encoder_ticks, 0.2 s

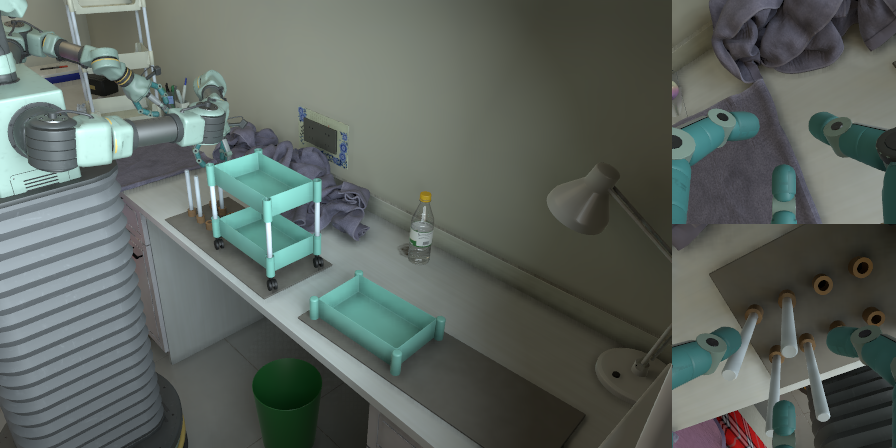R joints 81 -1 -82 62 -139 113 -10, 559 60 970, 0 0 -100, -81 -59 0, 66, tips 0 -41 147, 35 21 147, -36 21 147. L joints 114 68 -119 128 -147 71 -38, 529 336 1074, 67 0 -75, 0 -100 0, 40, tips 0 28 147, 24 -14 146, -25 -14 146. Torso joints 426. Base. Camera -237 -1381 1699, 58 64 -51, 75 -66 2
2973,2032,1115,2758,467,3339,1930,66,0,-41,147,35,21,147,-36,21,147,3344,2824,693,3500,375,2855,1613,40,0,28,147,24,-14,146,-25,-14,146,426,0,0,2048

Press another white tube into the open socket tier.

2974,2033,1115,2759,468,3339,1929,67,0,-40,147,36,20,147,-36,21,146,3343,2824,693,3502,373,2856,1615,41,0,28,147,25,-15,146,-25,-15,146,426,0,0,2048
